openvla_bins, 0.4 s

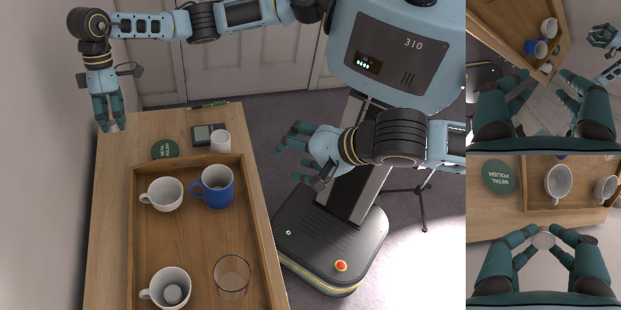R -277 -75 896, 7 86 50, 19 48 -86, 15, tips 19 -15 130, 19 16 131, -19 16 131, -19 -16 131. L 111 5 717, -55 13 83, -62 -73 -29, 43, tips 19 31 130, 19 -28 130, -19 -28 130, -19 28 130. Camera 873, 0 -62 -78

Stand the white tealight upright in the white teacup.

179 155 107 76 139 107 1 128 128 128 128 128 128 128 128 128 128 128 128 113 159 123 160 95 150 128 128 129 128 128 126 128 128 126 128 128 130 128
